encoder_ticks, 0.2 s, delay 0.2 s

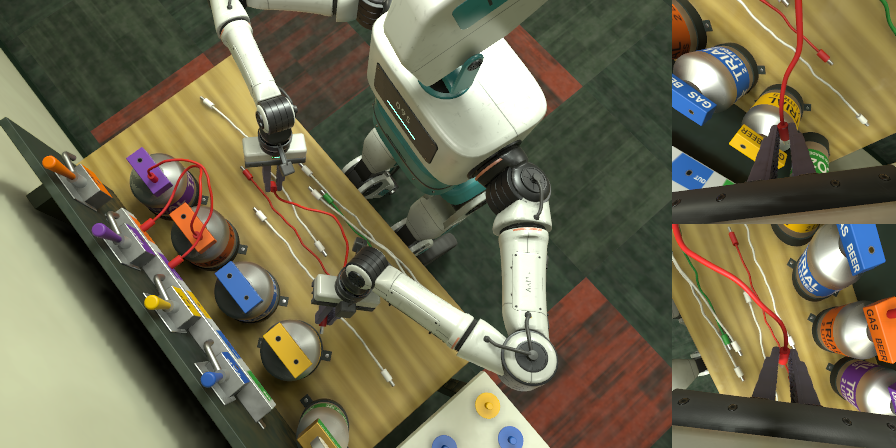R joints 93 39 -90 122 -100 81 16, 417 -91 210, 23 13 -96, 91 -39 17, 15. L joints 109 54 -111 125 -110 76 -51, 475 236 217, 42 9 -90, -76 58 -30, 15. Torso joints 343. Base. Camera 485 299 1354, -12 -20 -97, -85 53 0
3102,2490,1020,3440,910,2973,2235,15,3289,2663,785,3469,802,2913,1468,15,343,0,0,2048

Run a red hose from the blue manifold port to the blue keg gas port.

3092,2510,1066,3435,848,2850,2326,0,3302,2729,824,3421,843,2786,1220,0,343,0,0,2048
